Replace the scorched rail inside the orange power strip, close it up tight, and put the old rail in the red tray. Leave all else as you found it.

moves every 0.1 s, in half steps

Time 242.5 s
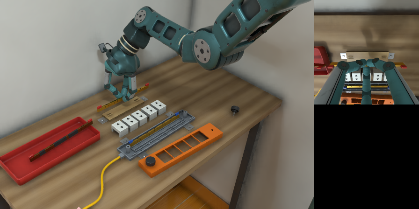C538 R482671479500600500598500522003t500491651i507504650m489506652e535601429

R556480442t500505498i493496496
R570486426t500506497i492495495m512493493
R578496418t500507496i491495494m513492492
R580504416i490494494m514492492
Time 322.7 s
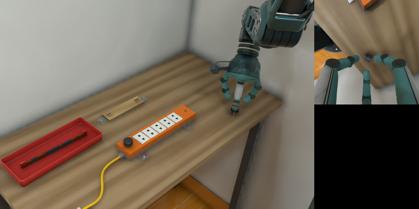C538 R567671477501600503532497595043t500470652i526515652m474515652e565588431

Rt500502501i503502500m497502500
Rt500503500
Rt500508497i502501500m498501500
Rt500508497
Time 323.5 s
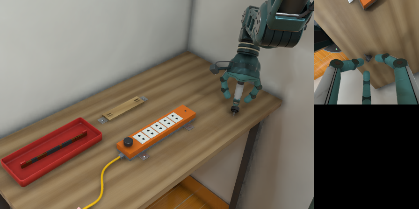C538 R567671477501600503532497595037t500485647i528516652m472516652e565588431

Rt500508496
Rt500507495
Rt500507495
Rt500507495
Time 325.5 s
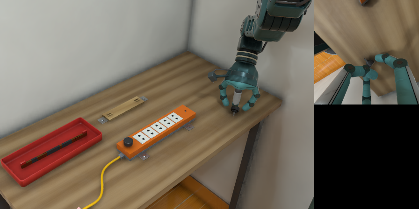C538 R567679477500600500536500593039t500519623i528516652m472516652e566583439

R502514500t500504495
R502506500t500504495
R500502498t500504495
Rt500504495
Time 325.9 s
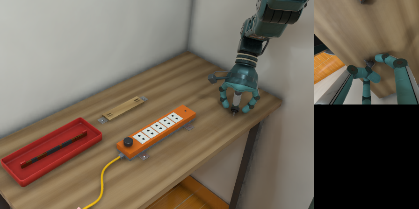C538 R567681476500600501536499593043t500523617i528516652m472516652e567580443

Rt500504495
Rt500503496i498499501m502499501
Rt500502497
Rt500501498
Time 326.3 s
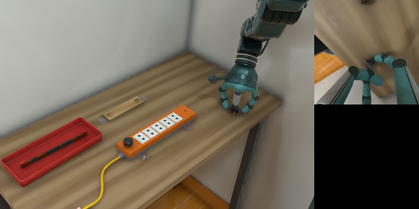C538 R567681477500600501536499593043t500527612i527516653m473516653e567580443

R500500500t500501498i498499500m502499500
Ri498499500m502499500
Rt500501498
Ri498499500m502499500
Rt500500498
Rt500500498i498499500m502499500
hold
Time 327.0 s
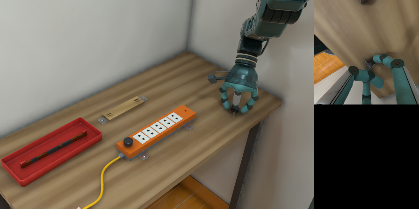C538 R567681477500600500536499593039t500528608i524514653m476514653e567580443

Rt500501498i498499501m502499501
Rt500501497
Rt500501498i498499500m502499500
Rt500501500i498499501m502499501
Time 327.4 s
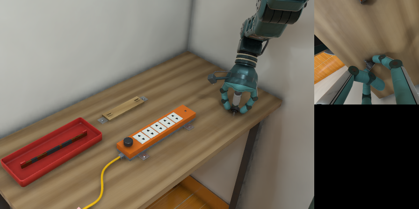C538 R567681477500600501536499593037t500529605i522513654m478513654e567580443

hold
Ri498499500m502499500
Ri498499500m503499500
Rt500500499i497498500m503498500
hold
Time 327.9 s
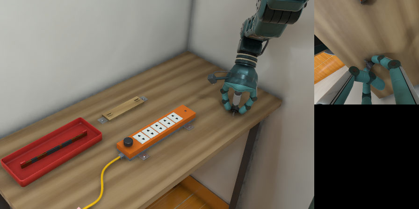C538 R567681477500600501536499593034t500530606i520512654m480511655e567580443

Ri497498500m503498500
Rt500500501i496498499m504498499
R500500500498502500500
R502498500
R502494500
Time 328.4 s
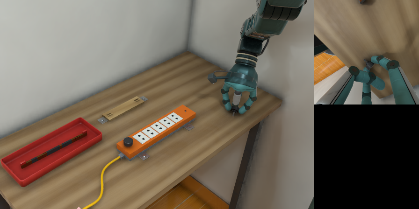C538 R567680477500600500537500593032t500530607i519511655m481511655e567579444

R500490498t500500499
R500482500504500499500
R500474498509500496500
R499468496513500495500
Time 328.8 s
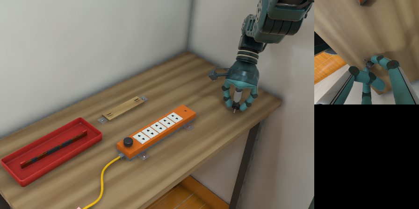C538 R567677477501600502537497593032t500530605i519511655m481511655e566585435

R497470495511500495500
R500476498509500496500
R500484500
R500492500
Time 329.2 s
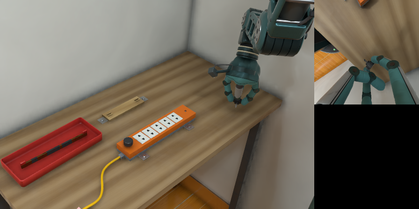C538 R567672476504600509536490593032t500530606i519511655m481511655e564590426

hold
hold
R484496496512486497500
R469490493521470495500
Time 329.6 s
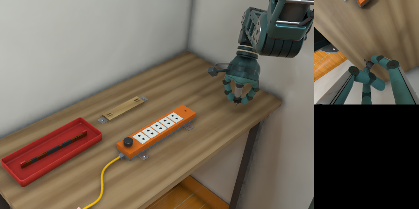C538 R566671476504599512534488593032t500530605i519511655m481511655e564591424

R455490485532454494500
R447488485538444494500
R442492482541438498500
R440494484544436501500
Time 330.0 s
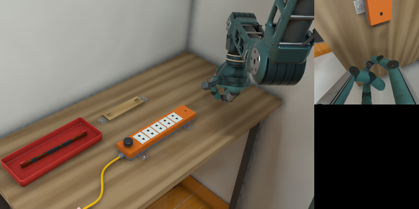C538 R556669474499593536498464593032t500530605i519511655m481511655e560597405

R440498484543436508500
R441498486543436514500
R443502488540436519500
R445504487538438519500
